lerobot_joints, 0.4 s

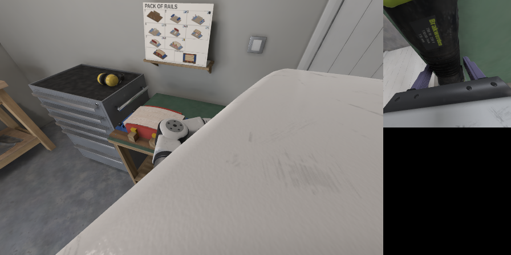R joints 46 90 107 78 108 59 -60, 338 -680 38, 13 -40 -91, 95 30 0, 75. Torso joints 668. Base. Head -52 42. Camera 222 -66 666, 46 -59 -67, -79 -62 0
{"j1.pos": 45.7, "j2.pos": 90.4, "j3.pos": 107.0, "j4.pos": 78.0, "j5.pos": 108.3, "j6.pos": 59.1, "j7.pos": -59.8, "grip.pos": 68, "t1.pos": 667.9, "forward.pos": 0.0, "left.pos": 0.0, "turn_left.pos": 0.0, "pan.pos": -52.0, "tilt.pos": 42.0}

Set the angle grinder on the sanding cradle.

{"j1.pos": 45.6, "j2.pos": 90.4, "j3.pos": 107.0, "j4.pos": 78.0, "j5.pos": 108.2, "j6.pos": 58.9, "j7.pos": -59.4, "grip.pos": 32, "t1.pos": 667.9, "forward.pos": 0.0, "left.pos": -0.1, "turn_left.pos": 0.0, "pan.pos": -51.9, "tilt.pos": 42.0}
